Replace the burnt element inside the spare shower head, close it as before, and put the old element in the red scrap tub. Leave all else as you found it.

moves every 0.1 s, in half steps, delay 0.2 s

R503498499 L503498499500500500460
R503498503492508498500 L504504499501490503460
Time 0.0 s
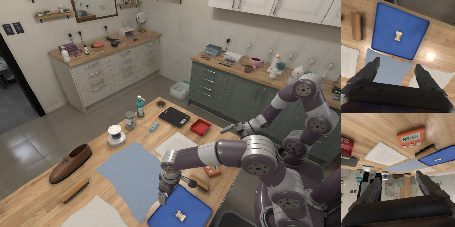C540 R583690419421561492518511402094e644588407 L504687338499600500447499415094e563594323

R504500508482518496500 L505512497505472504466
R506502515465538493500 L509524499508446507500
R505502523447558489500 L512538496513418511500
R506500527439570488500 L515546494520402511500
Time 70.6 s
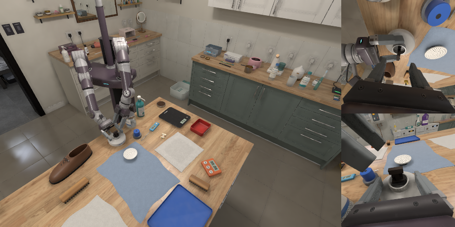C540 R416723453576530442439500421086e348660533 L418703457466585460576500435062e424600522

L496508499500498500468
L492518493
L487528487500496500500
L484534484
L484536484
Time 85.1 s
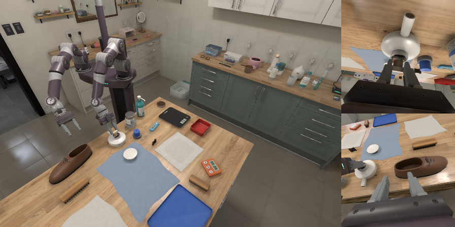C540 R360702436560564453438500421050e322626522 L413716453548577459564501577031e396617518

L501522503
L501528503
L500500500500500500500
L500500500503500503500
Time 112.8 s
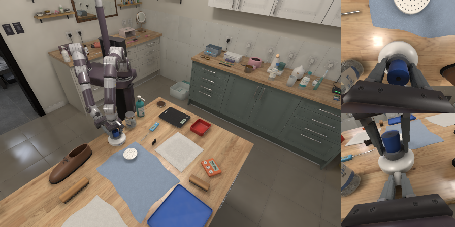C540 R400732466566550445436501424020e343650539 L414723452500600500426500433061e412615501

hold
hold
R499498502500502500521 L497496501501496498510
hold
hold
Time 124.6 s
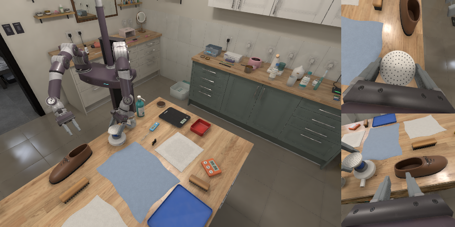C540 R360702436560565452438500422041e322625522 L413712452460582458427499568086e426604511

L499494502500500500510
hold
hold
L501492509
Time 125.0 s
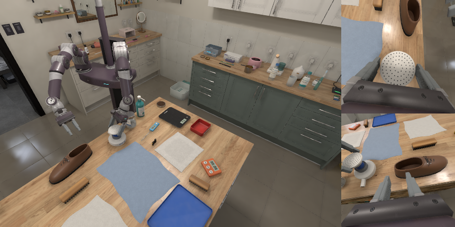C540 R360702437560565452438500422041e322625522 L413711452460582458427500568094e426604511

L506480513
L519468519501500498500
L535462522503498497500
L563472514503494499500
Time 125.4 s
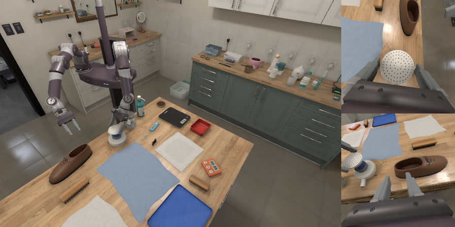C540 R360702436560565452438500422041e322625522 L414708453461582458427499568094e426602512

L589490500503490499500
L607502489503488499500
L612506486501486498500
L614506485501486498500
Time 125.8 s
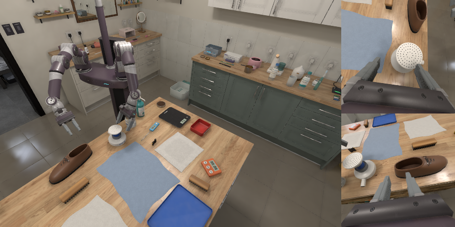C540 R360702437560564452438500422041e322625522 L430704454464583458423499564094e433598516

L614506487499484497500
L607516489499484497500
L597528492498484499500
L590540496498486499500
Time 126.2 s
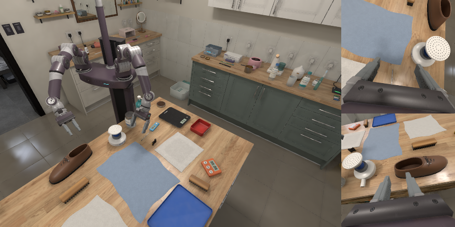C540 R360702437560565452438500422041e322625522 L454706451469583454417499556094e445604515

L581548497499486497500
L566542498499488497500
L544530500498490499500
L525516500
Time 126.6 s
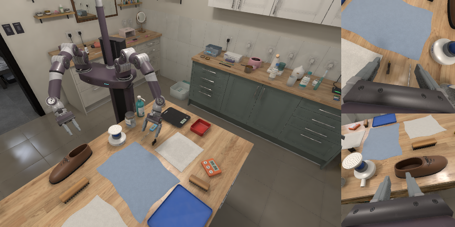C540 R360702436560565452438500422041e322625522 L473715450473583451412499547094e456615514

hold
L499498502501498498500
hold
hold
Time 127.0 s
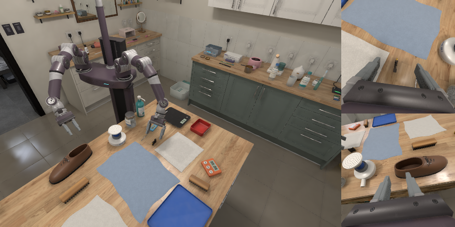C540 R360702437560565452438500422041e322625522 L478718449475583450410500544094e459620514

hold
L499510502498500499460
L501522503497502501460
L503538503497502501460
L504548501498500499471
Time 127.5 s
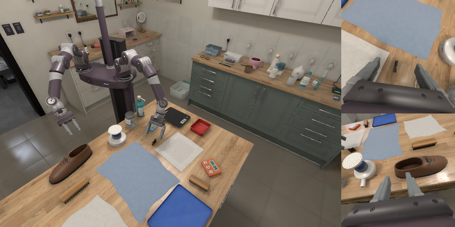C540 R360702437560565452438500422041e322625522 L478719449476583450410500544092e459620514

L501548503498500499500
L499540502
L499526502
L499514502
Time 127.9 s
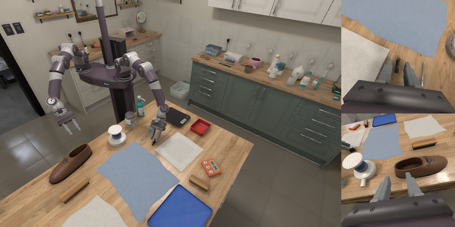C540 R360702436560565452438500422041e322625522 L478729449474582449411500545032e462629513

hold
hold
hold
hold
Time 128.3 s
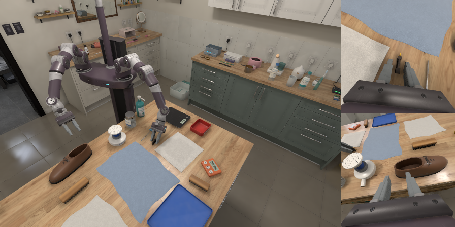C540 R360702437560565452438500422041e322625522 L478734449474582449411500545032e462633512

L499498502500500500468
hold
hold
hold
L497490503
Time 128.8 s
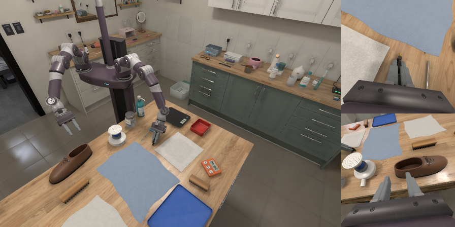C540 R360702437560565452438500422041e322625522 L479734449474582449411500545009e462633512

L497476503
L501458504
L504440506500498500500
L518432514503488499500
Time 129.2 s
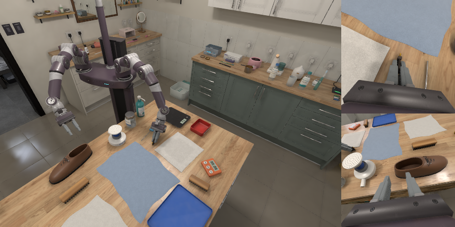C540 R360702436560565452438500422041e322625522 L478732449475582449411500545009e462631512

L542436526507474498500
L562442537507464498500
L576448544508458496500
L589458550506454496500
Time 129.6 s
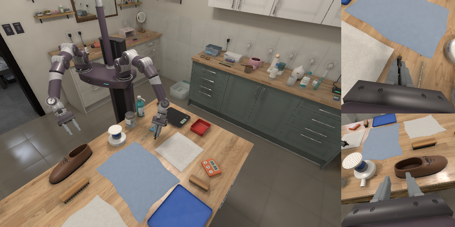C540 R360702437560564452438500422041e322625522 L483719452481583448407500536009e461620516

L601472558504452495500
L613484565500450494500
L620492569498450493500
L624496570496450494500
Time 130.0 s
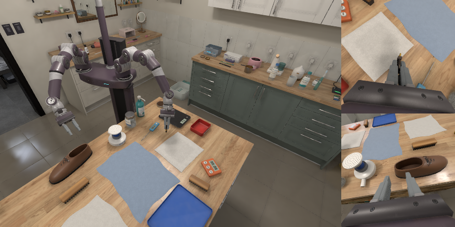C540 R360702437560564452438500422041e322625522 L502710462500585448400502504009e464612524

L622498570491450495500
L619496568488452492500
L611496566486452491500
L604496562484454492500
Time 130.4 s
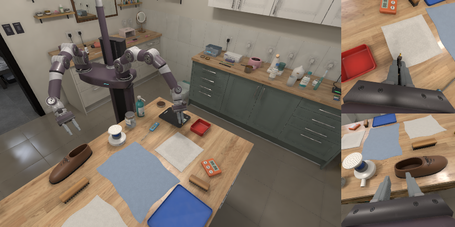C540 R360702437560564452438500422041e322625522 L528709476522583449405505468009e471614532

L599498558481456494500
L583496548483462494500
L560496535487472494500
L535498522491482495500
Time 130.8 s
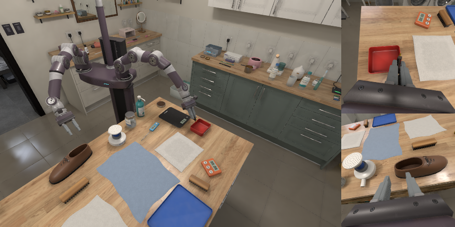C540 R360702437560564452438500422041e322625522 L551709489542576450421503438009e477620539

hold
L501496504
hold
hold
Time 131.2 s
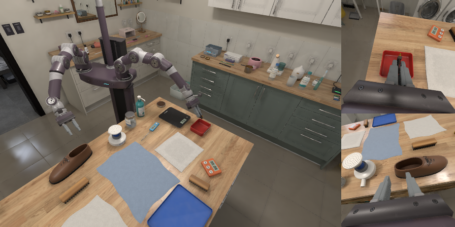C540 R360702437560565452438500422041e322625522 L559709494551571452431500428009e478624541

L503510497499498502500
L507524492501498503500
L511546485505496504500
L515560480504496506500
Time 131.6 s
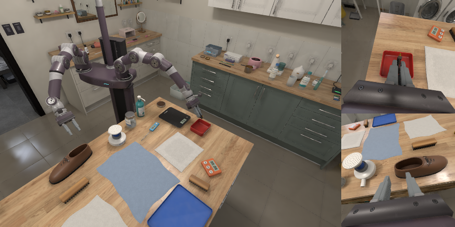C540 R360702437560564452438500422041e322625522 L560710493551571452431500427009e479625541

L516564482
L513560487500498500500
L507548492
L504538495
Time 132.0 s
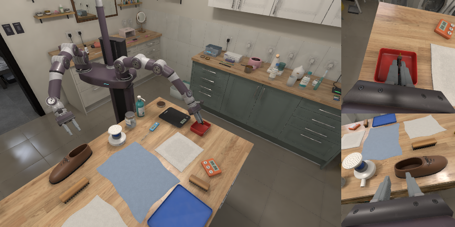C540 R360702436560565452438500422041e322625522 L563722489549574455433499426009e483636537

L500522500500500500500
L499512502
hold
hold
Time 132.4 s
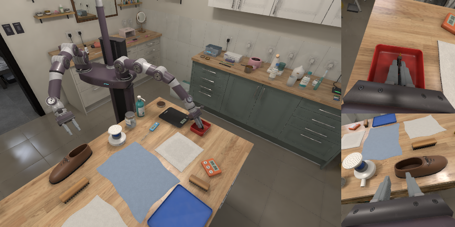C540 R360702437560565452438500422041e322625522 L564731487550574455433500426009e484646535

hold
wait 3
L494496504
hold
hold
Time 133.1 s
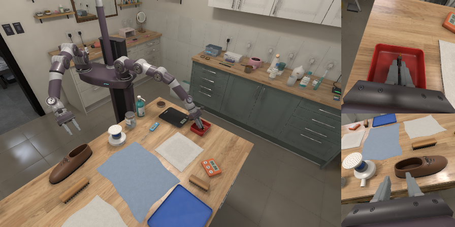C540 R360702437560565452438500422041e322625522 L565732487550574455433500426009e484647535

hold
L497496503500500500540
L497498503500500500540
L497498503500500500540
